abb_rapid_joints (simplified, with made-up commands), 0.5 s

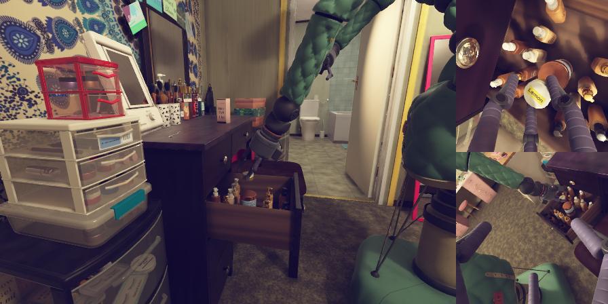R joints 8 20 21 98 52 64 52, 494 -44 532, -2 91 -41, 100 -2 -8, 102. L joints 27 34 48 68 37 -12 90, 594 367 176, 49 9 -87, -26 -93 -25, 41. Torso joints 102. Camera 234 964 423, 57 -78 -24, -81 -59 -2
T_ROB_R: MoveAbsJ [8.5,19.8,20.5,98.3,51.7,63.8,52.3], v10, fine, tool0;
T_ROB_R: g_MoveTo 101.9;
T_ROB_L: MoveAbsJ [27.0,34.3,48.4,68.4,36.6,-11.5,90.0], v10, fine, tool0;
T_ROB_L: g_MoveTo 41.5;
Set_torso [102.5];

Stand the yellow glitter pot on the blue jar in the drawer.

T_ROB_R: g_MoveTo 102.0;
T_ROB_L: MoveAbsJ [27.7,40.7,51.1,60.1,32.3,-12.1,93.8], v100, fine, tool0;
T_ROB_L: g_MoveTo 32.2;
